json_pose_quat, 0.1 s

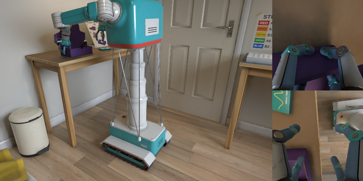R 452 -139 924, 1 -2 -100, -62 78 -2, 90, tips 0 -51 123, 52 0 123, 0 52 124, -52 0 123. L 615 167 837, 32 -1 -95, 69 68 23, 14, tips 0 16 122, 17 0 121, 0 -11 121, -11 0 122. Base. Camera -737 1162 1133, 50 -78 -38, -84 -54 0
{"right": {"position": [0.452, -0.139, 0.924], "rotation": [0.001, -0.330, 0.944, -0.011], "gripper": 0.090, "thumb": [0.000, -0.051, 0.123], "index": [0.052, 0.000, 0.123], "middle": [0.000, 0.052, 0.124], "ring": [-0.052, 0.000, 0.123]}, "left": {"position": [0.615, 0.167, 0.837], "rotation": [0.148, 0.394, 0.905, 0.061], "gripper": 0.014, "thumb": [0.000, 0.016, 0.122], "index": [0.017, 0.000, 0.121], "middle": [0.000, -0.011, 0.121], "ring": [-0.011, 0.000, 0.122]}, "base": [0.000, 0.000, 0.000]}

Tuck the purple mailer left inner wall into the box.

{"right": {"position": [0.451, -0.139, 0.925]}, "left": {"position": [0.614, 0.167, 0.837], "gripper": 0.010, "thumb": [0.000, 0.013, 0.120], "index": [0.014, 0.000, 0.119], "middle": [0.001, -0.010, 0.121], "ring": [-0.006, 0.000, 0.119]}}
